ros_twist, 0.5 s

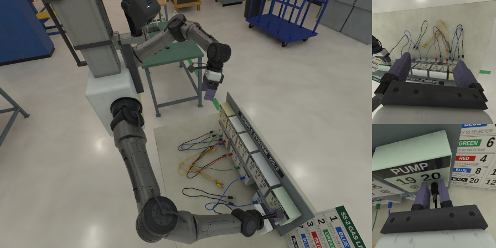R 524 -651 225, 88 0 -47, 0 -100 0, 22. L 401 -165 524, -34 -21 -92, 17 94 -28, 94. Base. Camera 175 -768 1033, 13 66 -74, 96 -26 -6

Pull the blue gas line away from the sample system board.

right_twist: {linear: {x: -0.006, y: 0.000, z: 0.008}, angular: {x: 0.00, y: 0.00, z: 0.00}}
right_gripper: {position: 0.022}
left_twist: {linear: {x: 0.000, y: 0.000, z: 0.000}, angular: {x: 0.00, y: 0.00, z: 0.00}}
left_gripper: {position: 0.094}
cmd_vel: {linear: {x: 0.000, y: 0.000}, angular: {z: 0.000}}
